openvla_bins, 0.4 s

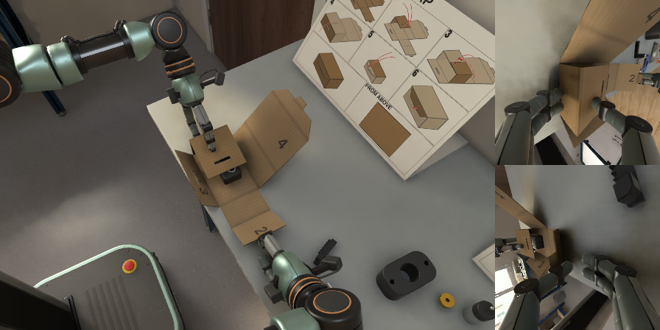R 36 160 689, -32 -18 93, 32 91 28, 13, tips 0 -16 145, 12 14 147, -12 14 146. L -86 -50 809, 30 89 34, 33 24 -91, 40, tips 0 29 145, 12 -28 146, -12 -28 146. Base. Camera 1500, -1 -52 -85

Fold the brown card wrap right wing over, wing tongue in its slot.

121 112 128 144 121 132 27 128 128 128 128 128 128 128 128 128 128 128 128 128 128 128 51 128 128 128 128 128 128 128 128 128 128 128 128
